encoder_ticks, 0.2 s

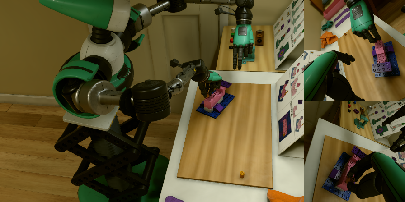R joints 120 24 -113 113 82 -36 31, 421 91 869, -2 0 -100, 42 91 -1, 7, tips 15 35 125, 25 58 126, 6 56 125, -10 43 56, -22 42 51. L joints 102 59 -84 86 123 -79 -65, 532 234 941, 0 0 -100, 0 100 0, 96, tips 16 12 123, 24 -106 124, 6 -106 125, -10 -40 66, -21 -39 59. Torso joints 185. Base. Camera 578 -957 1743, -27 72 -64, 96 24 -14
3410,2322,763,3339,2977,1640,2401,7,15,35,125,25,58,126,6,56,125,-10,43,56,-22,42,51,3207,2723,1089,3022,3450,1145,1306,96,16,12,123,24,-106,124,6,-106,125,-10,-40,66,-21,-39,59,185,0,0,2048

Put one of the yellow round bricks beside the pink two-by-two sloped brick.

3384,2349,756,3352,2949,1681,2402,0,18,47,121,23,49,123,6,52,123,-11,43,56,-22,42,51,3207,2723,1089,3022,3450,1145,1306,96,16,13,123,24,-106,124,6,-106,125,-10,-41,66,-21,-39,59,185,0,0,2048
